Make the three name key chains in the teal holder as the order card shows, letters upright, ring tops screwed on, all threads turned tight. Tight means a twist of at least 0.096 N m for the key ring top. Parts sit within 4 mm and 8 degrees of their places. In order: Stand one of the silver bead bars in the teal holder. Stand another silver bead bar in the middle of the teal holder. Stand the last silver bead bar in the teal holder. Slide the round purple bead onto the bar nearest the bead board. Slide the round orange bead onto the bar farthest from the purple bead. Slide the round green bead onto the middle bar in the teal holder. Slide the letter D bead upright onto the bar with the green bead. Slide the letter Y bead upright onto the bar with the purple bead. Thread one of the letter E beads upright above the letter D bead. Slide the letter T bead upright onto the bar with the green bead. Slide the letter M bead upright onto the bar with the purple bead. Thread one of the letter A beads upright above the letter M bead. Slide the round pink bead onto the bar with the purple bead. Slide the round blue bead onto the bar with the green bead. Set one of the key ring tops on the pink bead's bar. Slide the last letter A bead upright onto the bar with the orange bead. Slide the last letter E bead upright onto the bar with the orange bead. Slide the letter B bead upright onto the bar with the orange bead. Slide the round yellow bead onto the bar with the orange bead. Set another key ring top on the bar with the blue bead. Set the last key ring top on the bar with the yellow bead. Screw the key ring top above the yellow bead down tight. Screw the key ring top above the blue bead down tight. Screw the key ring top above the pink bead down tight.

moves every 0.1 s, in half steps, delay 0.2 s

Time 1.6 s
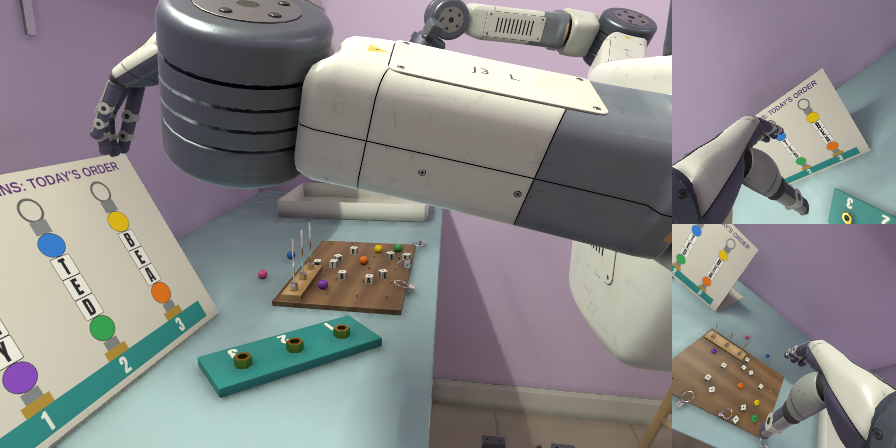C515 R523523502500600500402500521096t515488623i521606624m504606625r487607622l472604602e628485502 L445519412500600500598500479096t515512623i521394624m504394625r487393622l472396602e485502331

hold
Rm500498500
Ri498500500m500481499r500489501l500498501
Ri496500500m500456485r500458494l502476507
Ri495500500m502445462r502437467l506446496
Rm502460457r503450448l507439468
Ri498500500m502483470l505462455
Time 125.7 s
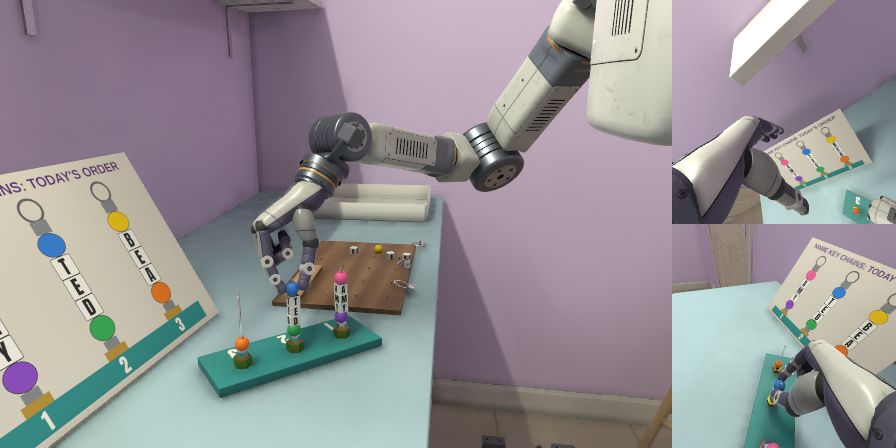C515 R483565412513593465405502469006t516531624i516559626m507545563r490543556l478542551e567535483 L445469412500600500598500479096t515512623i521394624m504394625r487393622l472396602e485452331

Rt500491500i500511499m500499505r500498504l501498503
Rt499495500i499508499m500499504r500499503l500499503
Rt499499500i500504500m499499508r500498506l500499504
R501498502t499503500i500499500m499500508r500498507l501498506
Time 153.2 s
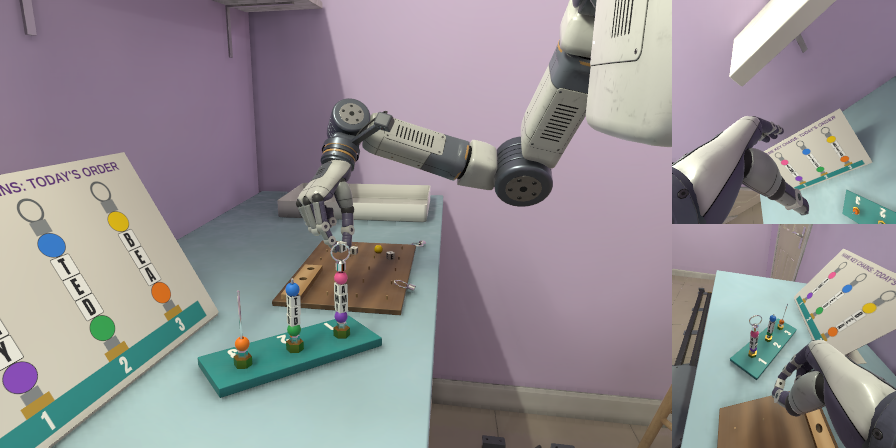C515 R499564453524594475427501431003t516533624i516559625m506545566r490542559l478541553e580541479 L445469412500600500598500479096t515512623i521394624m504394625r487393622l472396602e485452331

R441482408500510500500e440508447
R442482410500510500500t500505499i500494498e444508444
R442484410501510502500i500495498
R444486410501510502500t501506499i501494498r500500499l500500499
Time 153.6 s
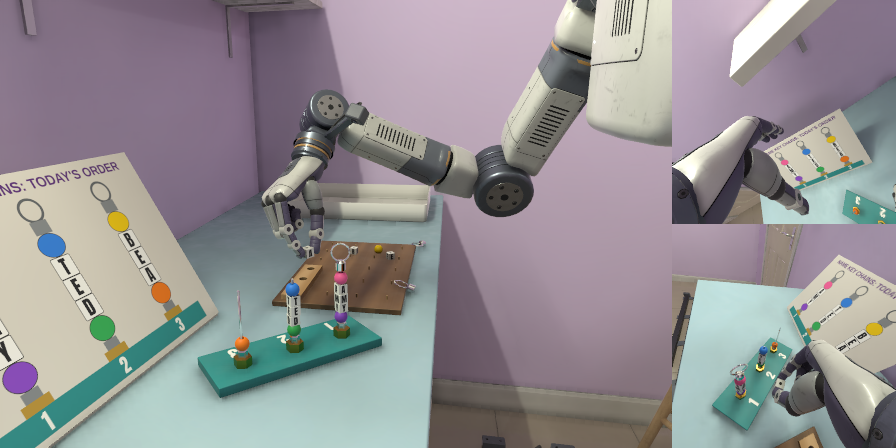C515 R485559431522594473422501438003t516533624i516559625m506545566r490542559l478541553e567543470 L445469412500600500598500479096t515512623i521394624m504394625r487393622l472396602e485452331

R448490415500512500500i501495499e452492460
R451494424500512500500t501507498i501494498m500500499e458486477
R462502443499510503500t501508498i501492498m500500498r500501499e468486493
R475508460499506503500t501509498i501490497m500500498r500501498l500501499e480488503
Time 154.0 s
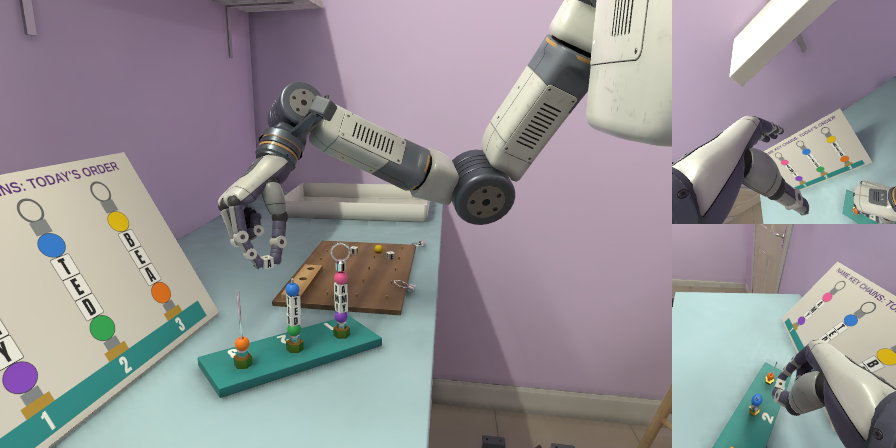C515 R473556412520594472417501444003t516533624i516559625m506545566r490542558l478541553e555543459 L445469412500600500598500479096t515512623i521394624m504394625r487393622l472396602e485452331

R489508483t501510497i502489496m500500498e491494505
Rt501506498i501493498
Rt501504499i501496499m500500501
Rr500500501l501499501
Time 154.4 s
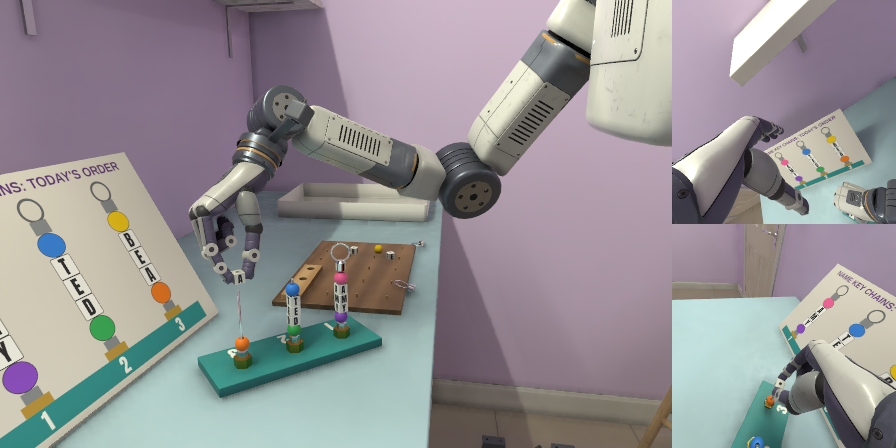C515 R467557402518594471415500448003t516534624i516558625m506545564r490543557l478542552e550540458 L445469412500600500598500479096t515512623i521394624m504394625r487393622l472396602e485452331

hold
Rm500500501r500499502
hold
hold
R498506501500498500500
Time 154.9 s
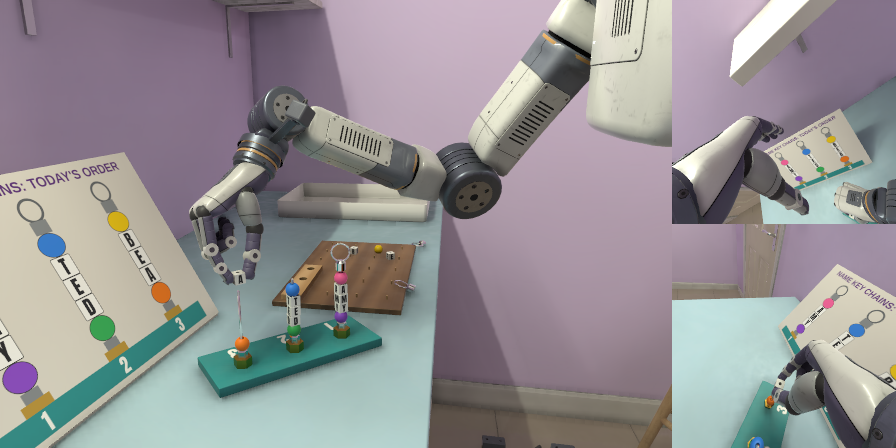C515 R467557402518594471415500448004t516533624i516559626m507545565r490542558l478541552e550540458 L445469412500600500598500479096t515512623i521394624m504394625r487393622l472396602e485452331

R496512501499496498500
R498516501
R500518500
R500526500
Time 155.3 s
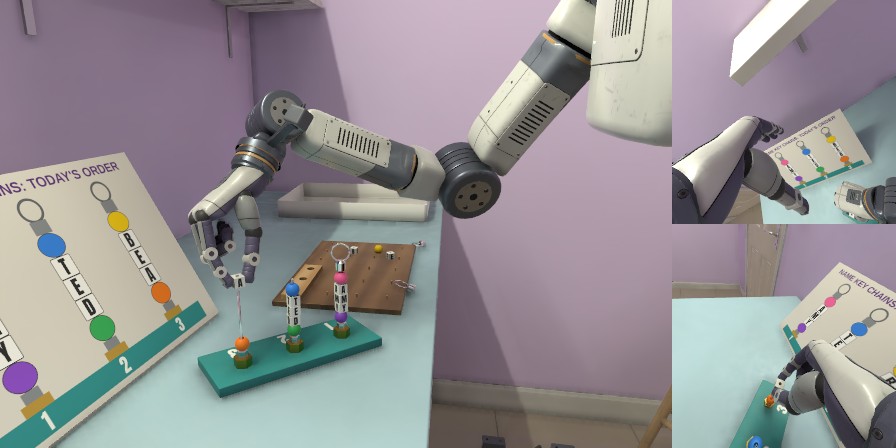C515 R467558403519594471416500446004t516533624i516559626m507545565r490542558l478541553e550540458 L445469412500600500598500479096t515512623i521394624m504394625r487393622l472396602e485452331

R500534500
R500548500
R500558500
R500554500
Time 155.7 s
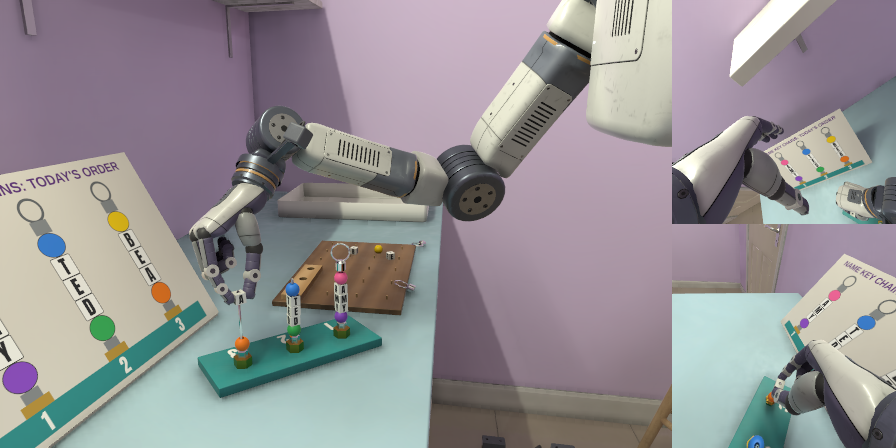C515 R467565403519594471416500446004t516533624i516559626m507545565r490542558l478541553e551541458 L445469412500600500598500479096t515512623i521394624m504394625r487393622l472396602e485452331

R500540500t500504499i500496499l500500501e508502504
R500522500t500501500i500499500l500500501e503498509
R501508502t500499500i500501500l500500499
R500502500t500497500i500503500l500500499
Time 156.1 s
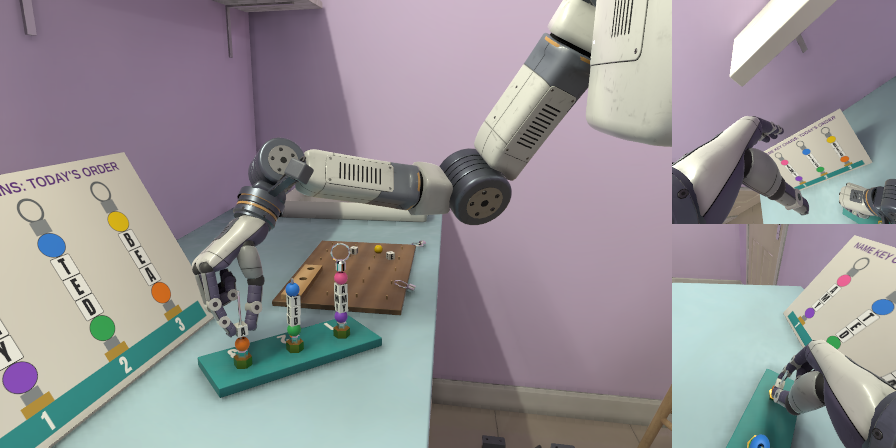C515 R467575403519594471416501446004t516533624i516559626m507545565r490542559l478541553e553543457 L445469412500600500598500479096t515512623i521394624m504394625r487393622l472396602e485452331

Rt500495500i500505500
Rt499494500i499507500m500499503r500499503l501499502
Rt499497500m500499505r500499505l501498503
Rm500501504l501499505
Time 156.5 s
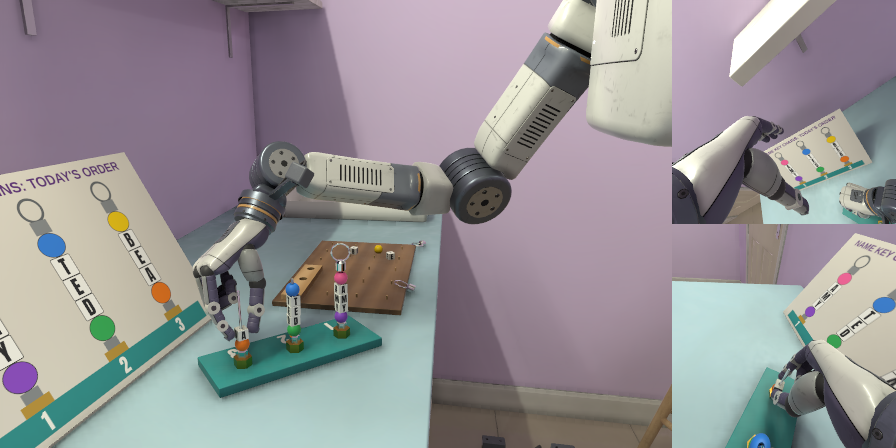C515 R467575403519594471416500446010t516529624i516563626m507545565r490542559l478541552e553542458 L445469412500600500598500479096t515512623i521394624m504394625r487393622l472396602e485452331

R499498504i499500500m500501504r500500504
R495488521500506500500m500500502r500500502l500500503
R492480543500514500500m500500502r500500502
R507478568500530500500m500500502l500500502
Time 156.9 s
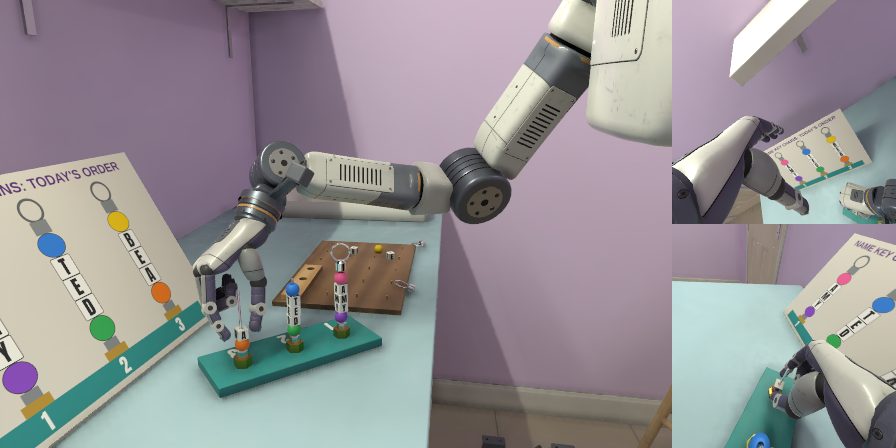C515 R467575403519594470415500447014t515527624i515567626m507545571r490541564l479539557e553542458 L445469412500600500598500479096t515512623i521394624m504394625r487393622l472396602e485452331

R526482589500544500500
R542488598500550500500
R551494601500548500500m499499501
R557498599500546500500
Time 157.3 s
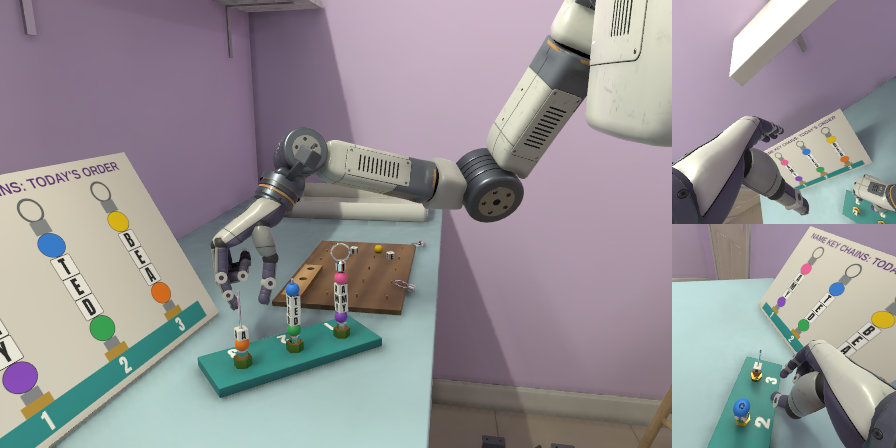C515 R469571419511594467405500470013t515527624i515566626m507544573r490541566l479539560e561544465 L445469412500600500598500479096t515512623i521394624m504394625r487393622l472396602e485452331

R558500596502544499500
R559502593502542499500e592504513
R561504593500542500500
R563504592500542500500
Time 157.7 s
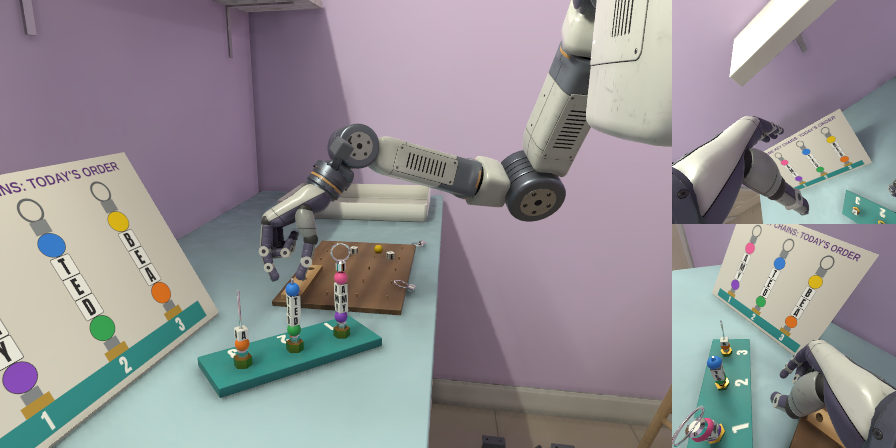C515 R479570437500594465400500500013t515527624i515566626m506543574r490541566l479539560e582546472 L445469412500600500598500479096t515512623i521394624m504394625r487393622l472396602e485452331

R562506590502542499500
R562508590501540497500
R564508589499540498500
R564510589500542500500
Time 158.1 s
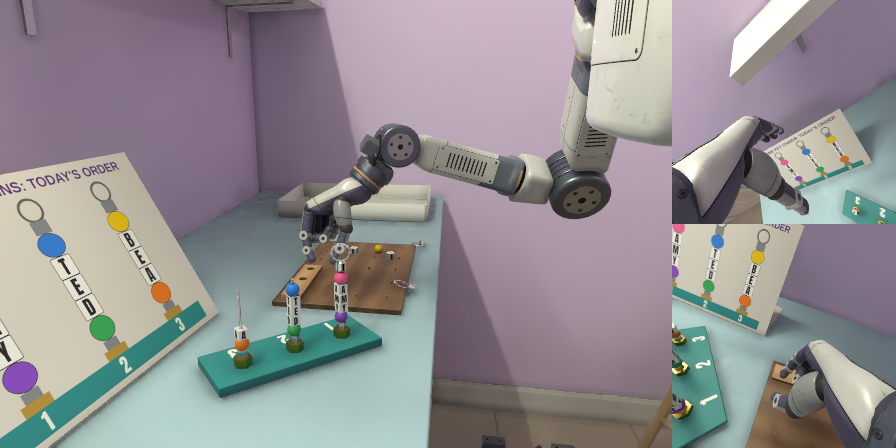C515 R492571458489594467405500531013t515527624i515566626m506543574r490541566l479539560e601545473 L445469412500600500598500479096t515512623i521394624m504394625r487393622l472396602e485452331

R565510587502542499500
R565512587502542499500
R565512587500544500500
R565516587499546498500
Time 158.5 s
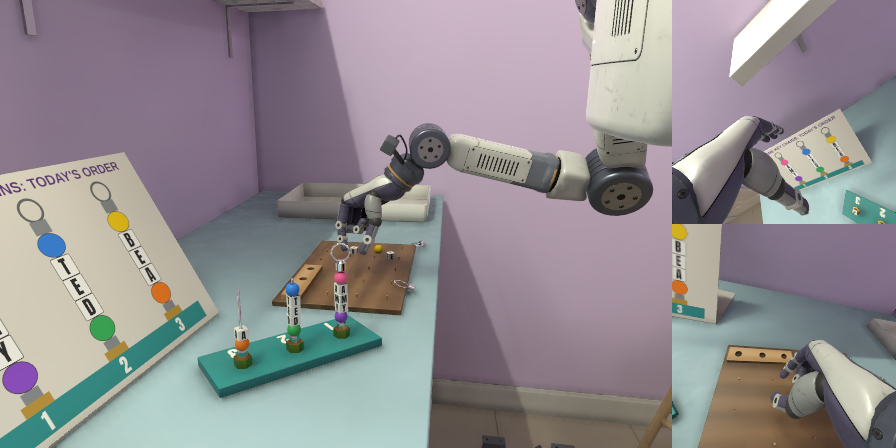C515 R508573480479594473421500562013t515527624i515566626m506543574r490541566l479539560e617543470 L445469412500600500598500479096t515512623i521394624m504394625r487393622l472396602e485452331

R565518585501546497500
R560520578502546499500
R554520572502546499500
R538522552500538500500
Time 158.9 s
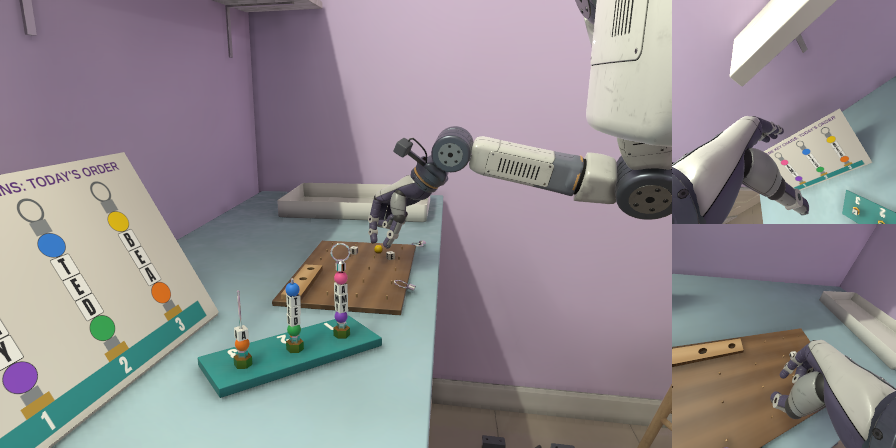C515 R521576499471594481446500584013t515527624i515566626m506543574r490541566l479539560e626543462 L445469412500600500598500479096t515512623i521394624m504394625r487393622l472396602e485452331

R520522533500528500500
R508516516
R501506504501504497500
hold
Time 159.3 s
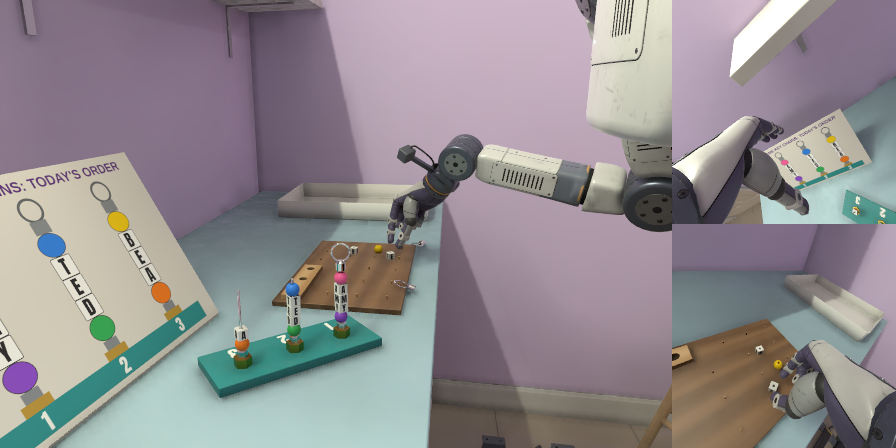C515 R529580509467594489469500595013t515527624i515566626m506543574r490541566l479539560e626546453 L445469412500600500598500479096t515512623i521394624m504394625r487393622l472396602e485452331

R499500498
hold
hold
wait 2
R494512500498502501500
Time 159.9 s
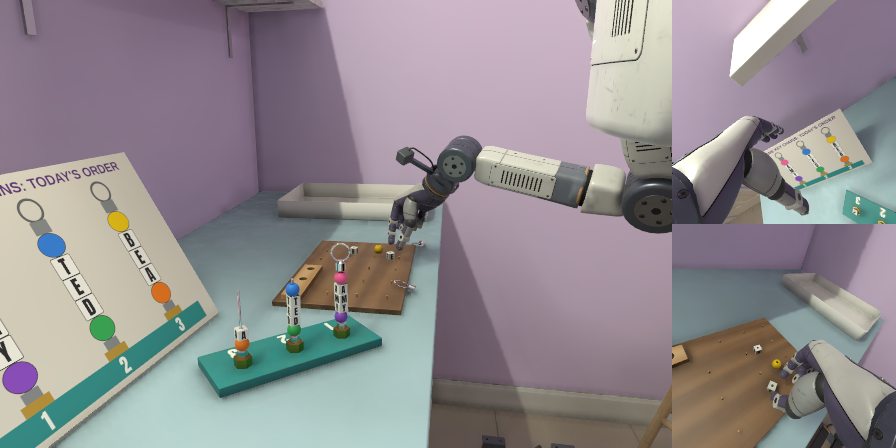C515 R529580509468594490469500595013t515527624i515566626m506543574r490541566l479539560e626546453 L445469412500600500598500479096t515512623i521394624m504394625r487393622l472396602e485452331

R489524500499504503500
R489526498501504502500
R490522497t500505500i501493500
R495514498
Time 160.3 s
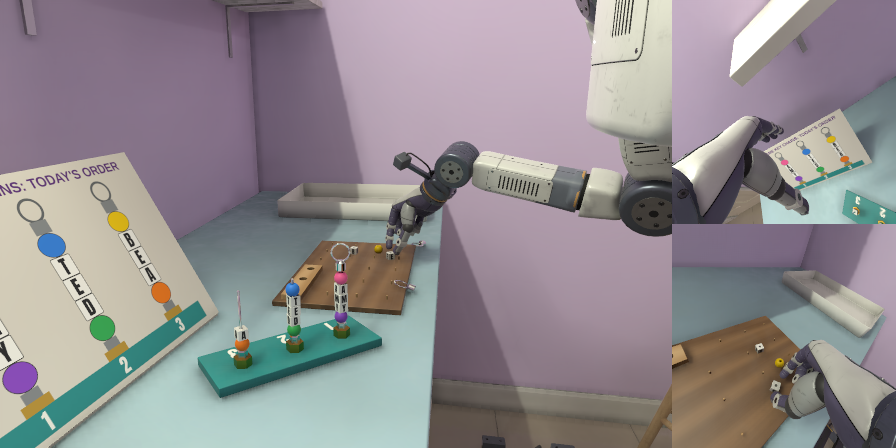C515 R527583509467594489471500596013t515527624i515566626m506543574r490541566l479539560e624547452 L445469412500600500598500479096t515512623i521394624m504394625r487393622l472396602e485452331

R498508501t500505500i501493500
Rt500505500i501493500
Rt500505500i501493500
Rt500503499i500495498
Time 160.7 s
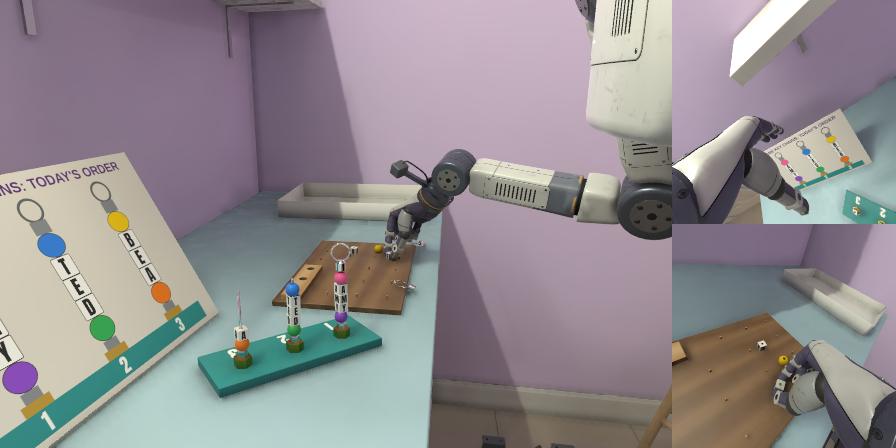C515 R526586509467594490472500596005t515532625i516559626m506543574r490541566l479539560e623548450 L445469412500600500598500479096t515512623i521394624m504394625r487393622l472396602e485452331

Rt500508497i501491496m500500498r500500498l500500498
R500500500t501510496i502491495m501500497r500500497l501500497
R499488498t501507498i501495498
R499474496500498500500m500500497r500500497l501500497
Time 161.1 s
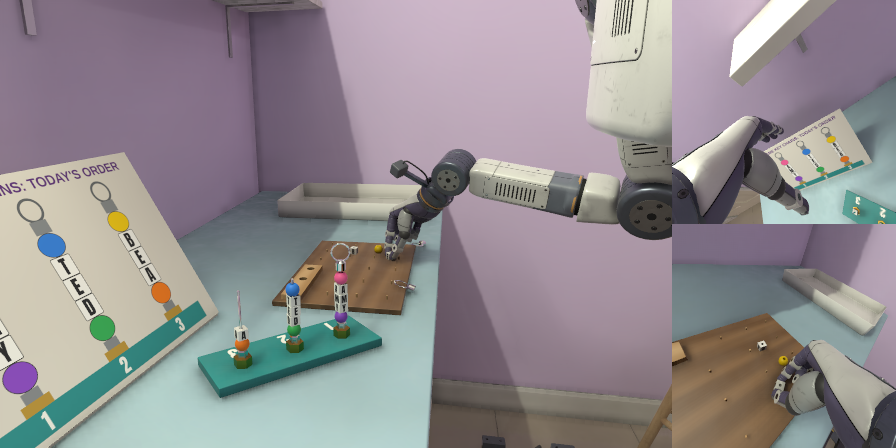C515 R526586509467594490472500596003t515532625i516557626m506544573r490541565l478539559e622548450 L445469412500600500598500479096t515512623i521394624m504394625r487393622l472396602e485452331

R491468486500488500500m500500497r500500497
R484468474500476500500m500500497l500500498
R475470460500468500500
R469472450500466500500t500505499m500500497r500501498l500501499e511482541
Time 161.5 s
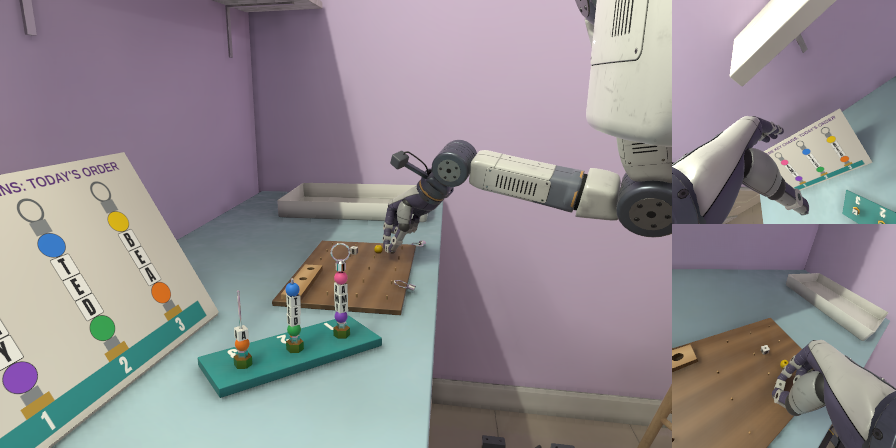C515 R525581507467594488466500594003t515533624i516558626m506544569r490540561l479539555e623547452 L445469412500600500598500479096t515512623i521394624m504394625r487393622l472396602e485452331

R464474441500464500500
R461474433498462501500t501506498i501493498l500501499
R457474428498462501500i501494498r500501499
R456474426500464500500t501507498i501493498m500501499
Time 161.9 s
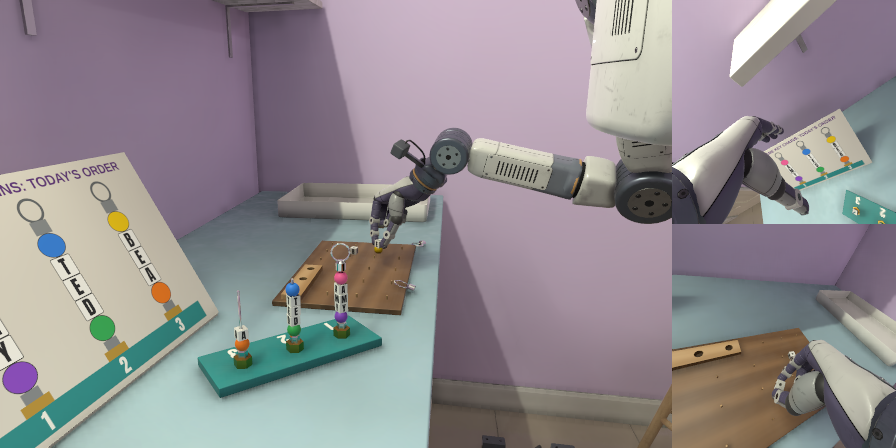C515 R518575495472594481443500582003t515532624i516557626m507544566r490541559l479540554e625544460 L445469412500600500598500479096t515512623i521394624m504394625r487393622l472396602e485452331

R455474423500464500500t501508498i501492497r500501498l500501499
R452474421498464501500t501510498i502491497m500501498l500501498
R452476420498462501500t501511497i502489496r499501498
R451476418500462500500t501513496i502488496m500500498
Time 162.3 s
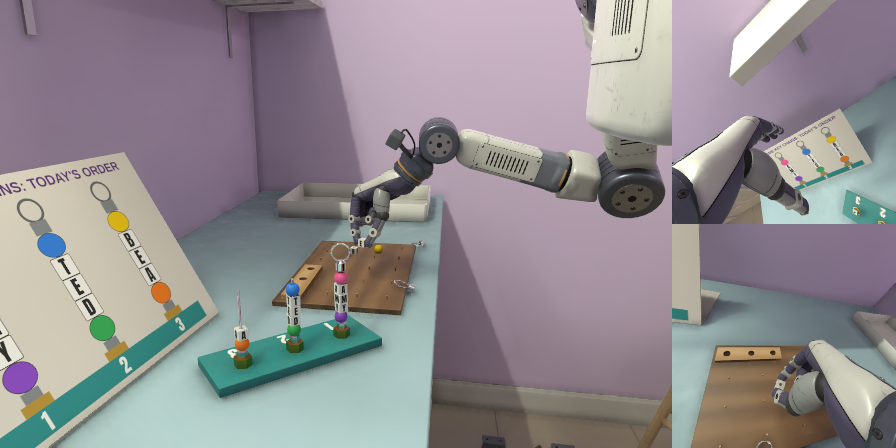C515 R509570478478594474423500564003t515532624i516557625m507545565r490542558l478541553e620543466 L445469412500600500598500479096t515512623i521394624m504394625r487393622l472396602e485452331

R450476416500464500500l500500499
R450478414498464501500
R450478414498462501500
R450478416500462500500t501510497i501488496
